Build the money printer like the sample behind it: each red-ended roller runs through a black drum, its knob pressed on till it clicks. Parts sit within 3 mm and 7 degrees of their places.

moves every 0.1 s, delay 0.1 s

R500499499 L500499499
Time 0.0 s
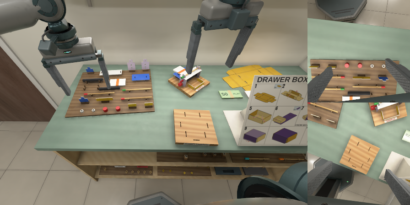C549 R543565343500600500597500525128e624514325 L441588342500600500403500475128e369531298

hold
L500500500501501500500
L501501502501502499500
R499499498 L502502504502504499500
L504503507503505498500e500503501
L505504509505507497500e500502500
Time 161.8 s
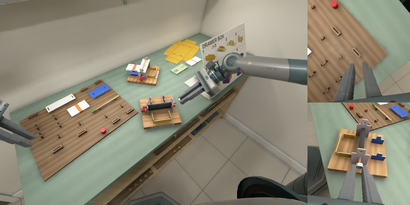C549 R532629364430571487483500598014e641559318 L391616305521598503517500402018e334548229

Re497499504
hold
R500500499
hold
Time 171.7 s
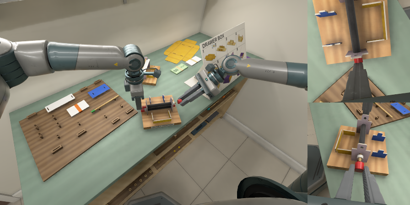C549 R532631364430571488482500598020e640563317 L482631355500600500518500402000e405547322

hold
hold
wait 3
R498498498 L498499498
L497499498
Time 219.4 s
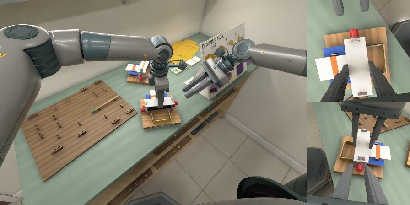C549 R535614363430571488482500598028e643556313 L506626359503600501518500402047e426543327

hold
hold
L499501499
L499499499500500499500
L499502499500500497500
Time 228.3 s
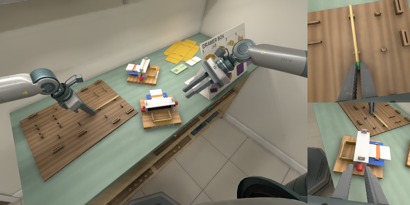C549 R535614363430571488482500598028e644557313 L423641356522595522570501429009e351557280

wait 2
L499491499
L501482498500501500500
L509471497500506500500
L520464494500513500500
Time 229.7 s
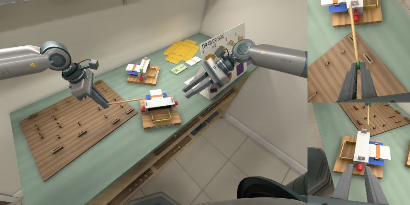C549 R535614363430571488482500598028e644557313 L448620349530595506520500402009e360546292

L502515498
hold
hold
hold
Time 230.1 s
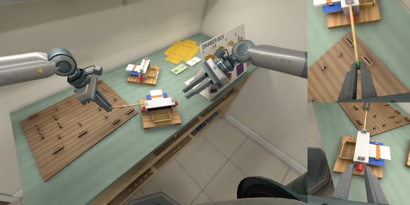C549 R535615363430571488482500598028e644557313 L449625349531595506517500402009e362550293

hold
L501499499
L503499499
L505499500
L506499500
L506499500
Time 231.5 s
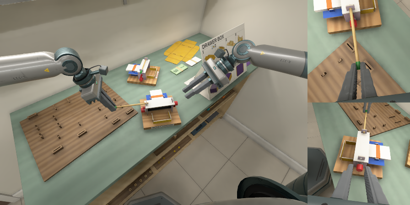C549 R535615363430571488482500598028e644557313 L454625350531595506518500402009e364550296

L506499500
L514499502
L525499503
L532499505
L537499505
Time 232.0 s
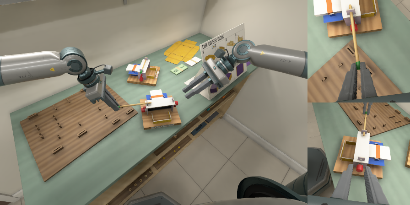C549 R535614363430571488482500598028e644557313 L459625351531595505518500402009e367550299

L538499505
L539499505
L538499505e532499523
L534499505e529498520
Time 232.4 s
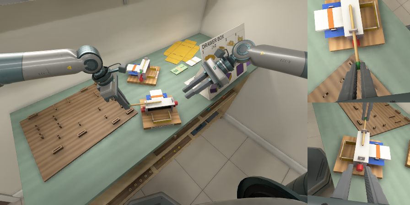C549 R535615363430571488482500598028e644557313 L471625353531595505518500402009e375550306

L528499504
L520499502
L514499501
L511499501
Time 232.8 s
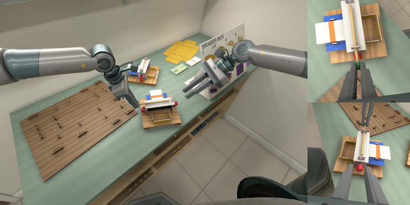C549 R535614363430571488482500598028e644557313 L480625354531595506518500402009e383550312

L510499501
L511499501
L512499501
L512499501
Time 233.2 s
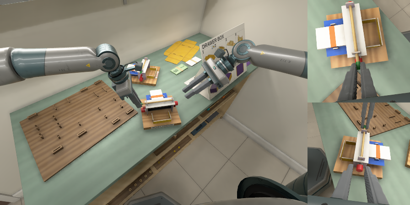C549 R535614363430571488482500598028e644557313 L483625355531595506518500402009e386550313

L512499501
L508499500
hold
hold
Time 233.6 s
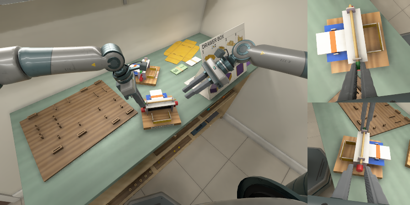C549 R535614363430571488482500598028e644557313 L487625356531595506518500402009e390550315

hold
hold
L500499499500500500510
L500499499500500500509
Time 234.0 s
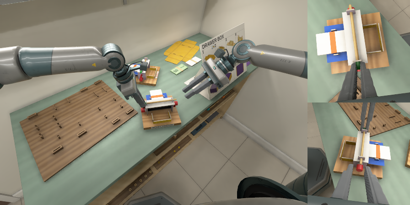C549 R535614363430571488482500598028e644557313 L487625356531595506518500402014e390550315

hold
L499499499
L496496498
L490490497
L484480496
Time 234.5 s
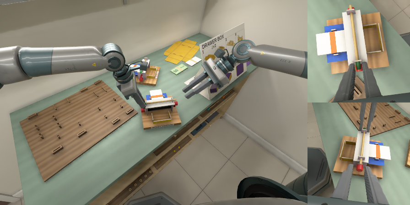C549 R535614363430571488482500598028e644557313 L487625356531595506518500402018e390550315

L478471495
L472465488
L468463477
L465466467
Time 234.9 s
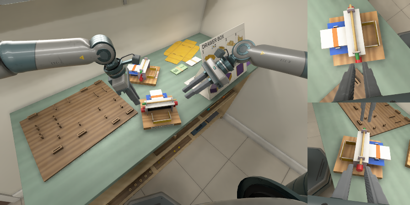C549 R535614363430571488482500598028e644557313 L480616354531595506518500402018e385546312

L464471460e464481471
L468480462
L474490468
L482498477
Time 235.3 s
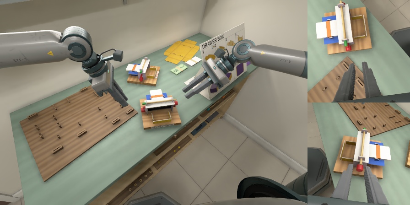C549 R535614363430571488482500598028e644557313 L470607343531595506518501402018e373539303

hold
L495500494
hold
hold
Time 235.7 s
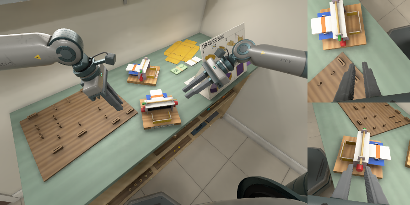C549 R535614363430571488482500598028e644557313 L466607338531595506518500402018e368539299

hold
hold
hold
hold
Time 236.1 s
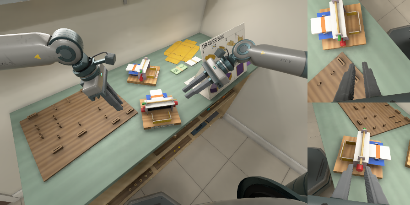C549 R535614363430571488482500598028e644557313 L466607338531595506518500402018e368539299

hold
hold
hold
hold
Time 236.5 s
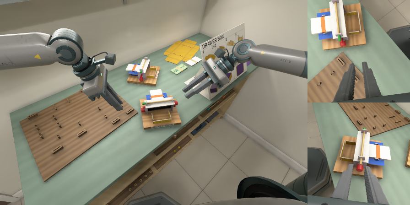C549 R535614363430571488482500598028e644557313 L466607338531595506518500402018e368539299

done
